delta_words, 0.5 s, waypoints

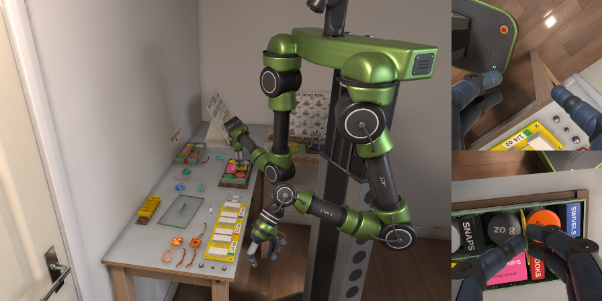R 73 812 1570, 11 99 -12, -20 -10 -98, 0, tips 0 -8 144, 12 6 146, -12 6 146. L 116 796 863, 0 100 0, -83 0 -56, 52, tips 0 35 145, 12 -34 147, -12 -34 147. Base. Camera 893, 0 42 91, 100 1 0

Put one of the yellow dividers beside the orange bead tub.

R left 1 down 1 tipaway 0 open 1t500510495i500492496m500491496 L right 0 tipaway 0 open 1t500500500i500500500m500500500 B500500500
